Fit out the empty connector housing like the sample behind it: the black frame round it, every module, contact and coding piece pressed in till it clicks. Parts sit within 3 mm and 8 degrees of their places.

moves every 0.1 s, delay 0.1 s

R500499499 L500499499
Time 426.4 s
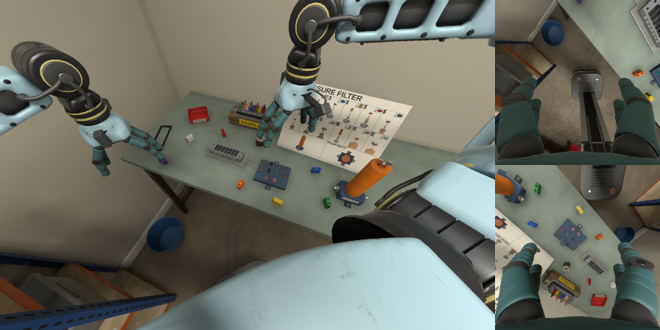C554 R521574329500600500409500459112t519434631i519566631m481566631r481434631e590511296 L420587316500600500591500541112t519566631i519434631m481434631r481566631e384542249 E476554

B502502497
B507506488
L499500499 B513512476
B520518465
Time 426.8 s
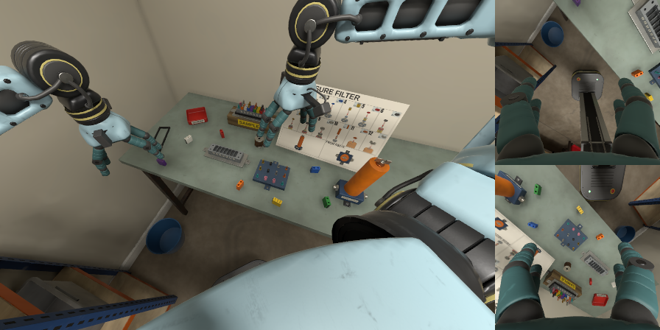C554 R521574330500600500409500459112t519434631i519566631m481566631r481434631e589511297 L420587317500600500591500541112t519566631i519434631m481434631r481566631e384542248 E476554

R497500500 B527523455
R497500499 B533527445
B537531436
B541534430
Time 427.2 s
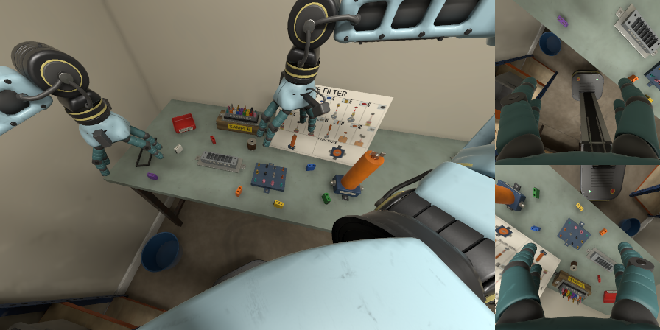C554 R521574330500600500409500459112t519434631i519566631m481566631r481434631e590511298 L420587317500600500591500541112t519566631i519434631m481434631r481566631e386543246 E476554

B544537425
B546538422
B546538421
B546537422
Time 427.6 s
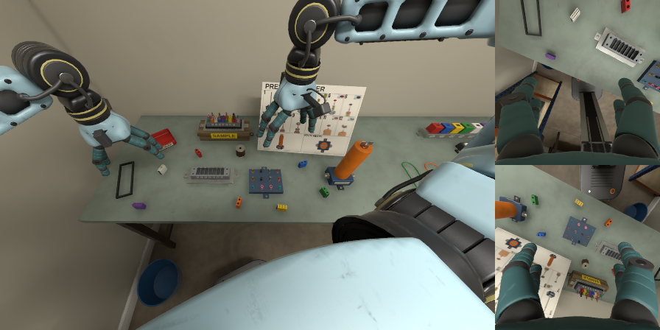C554 R521574329500600500409500459112t519434631i519566631m481566631r481434631e590511296 L420587317500600500591500541112t519566631i519434631m481434631r481566631e385542250 E476554

B545536425
B542535429
B538532435
B533528443
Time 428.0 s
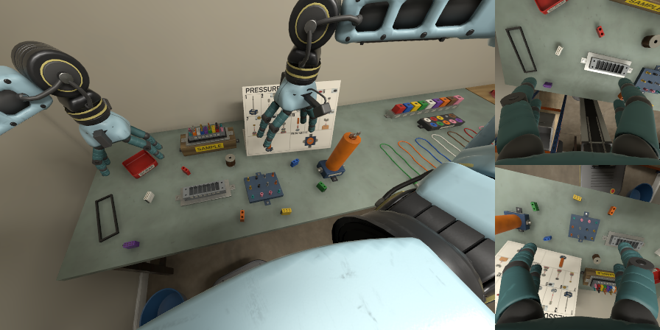C554 R521574329500600500409500459112t519434631i519566631m481566631r481434631e590511295 L420587316500600500591500541112t519566631i519434631m481434631r481566631e385542249 E476554

B528523452
B522519462
B515514473
B508508485
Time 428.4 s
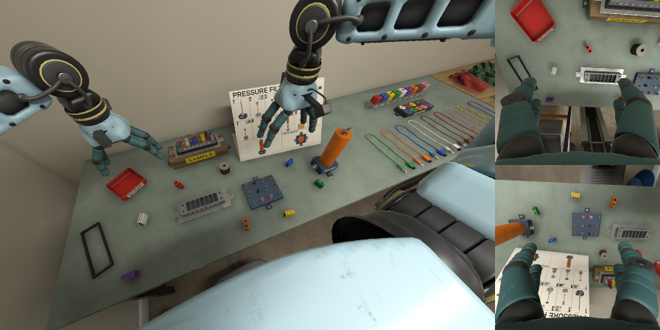C554 R521574329500600500409500459112t519434631i519566631m481566631r481434631e591511295 L420587316500600500591500541112t519566631i519434631m481434631r481566631e385542248 E476554

hold
hold
hold
hold
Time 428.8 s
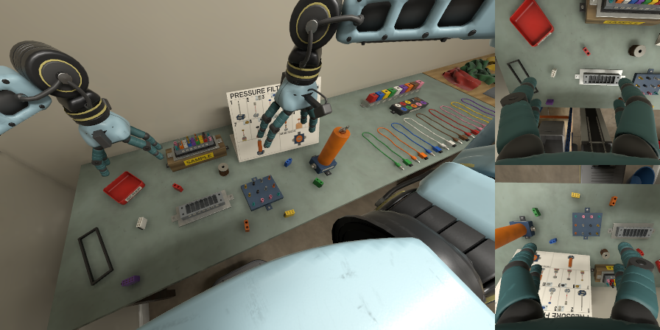C554 R521574329500600500409500459112t519434631i519566631m481566631r481434631e589511296 L420587316500600500591500541112t519566631i519434631m481434631r481566631e384542249 E476554

hold
hold
hold
hold
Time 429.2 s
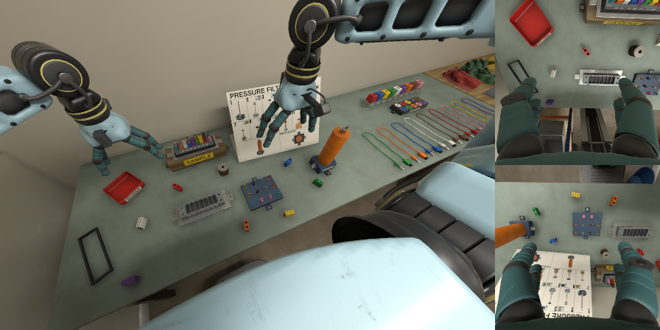C554 R521574329500600500409500459112t519434631i519566631m481566631r481434631e590511296 L420587316500600500591500541112t519566631i519434631m481434631r481566631e385542249 E476554

hold
hold
hold
E501500
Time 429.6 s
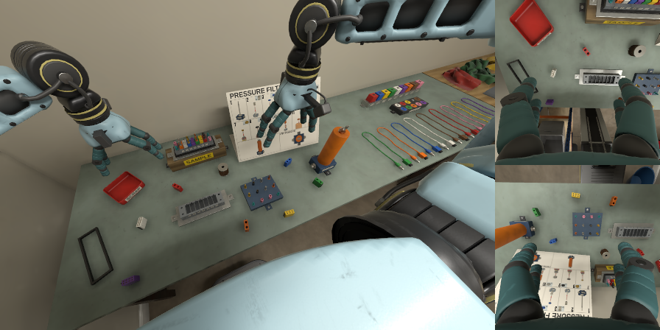C554 R521574329500600500409500459112t519434631i519566631m481566631r481434631e590511296 L420587316500600500591500541112t519566631i519434631m481434631r481566631e384542249 E476554

E514504
E536511
E552516
E550516
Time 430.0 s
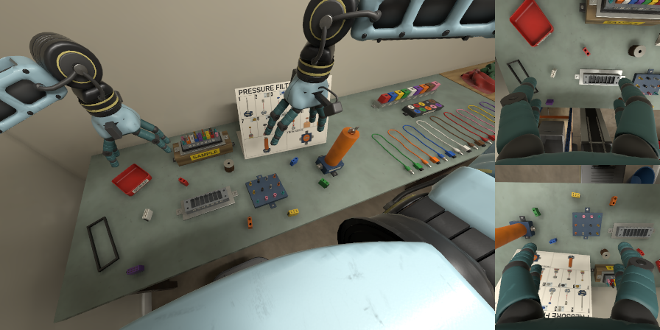C556 R532574326500600500405500469112t519434631i519566631m481566631r481434631e596510285 L430586325500600500595500530112t519566631i519434631m481434631r481566631e387542262 E483556

hold
hold
hold
hold
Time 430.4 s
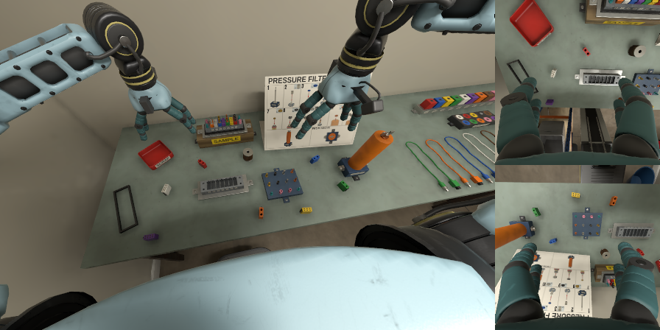C558 R542573322500600500402500480112t519434631i519566631m481566631r481434631e602510274 L441586332500600500598500520112t519566631i519434631m481434631r481566631e391541275 E489558

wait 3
L488499492500499500500t500489500i500511500m500511500r500489500
L474499485500497500500t500488500i500512500m500512500r500488500
L455499476500495500500t500489500i500511500m500511500r500489500
L441500469500492500500t500489500i500511500m500511500r500489500
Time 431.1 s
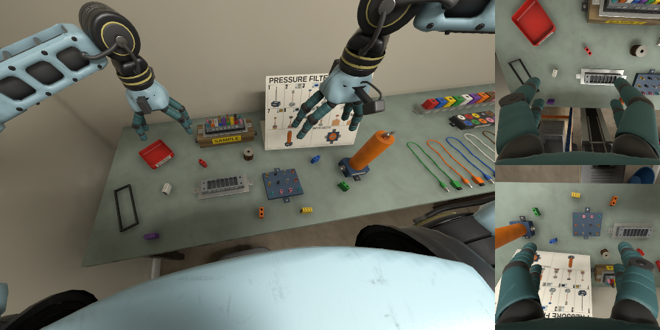C558 R542573322500600500402500480112t519434631i519566631m481566631r481434631e601510274 L436586329500600500598500521096t519556631i519443631m481443631r481557631e386542269 E489558

L433500464500490500500t500489500i500511500m500511500r500489500
L430501462500488500500t500498500i500504500m500504500r500496500
L430503462499487500500t500495500i500509500m500509500r500490500
L430508462499487500500t500500499i500500499m500500499r500500499
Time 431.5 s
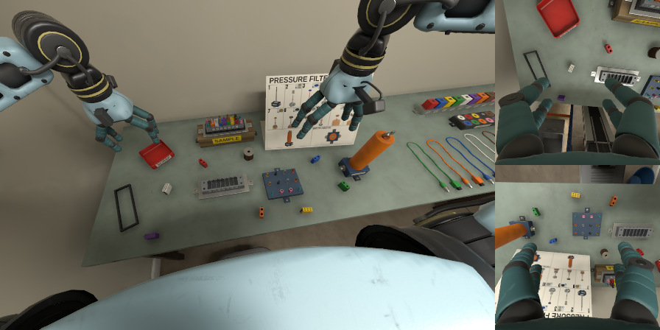C558 R542573322500600500402500480112t519434631i519566631m481566631r481434631e602510275 L416586319500600501595499532079t519547631i519453631m481453631r481548631e375544252 E489558

L433519464499488500500t500495500i500505500m500505500r500495500
L438531466499489501500t500501500i500500499m500500499r500500499
L446545470499491501500t500499500i500501500m500501500r500499500
L455556475500493501500
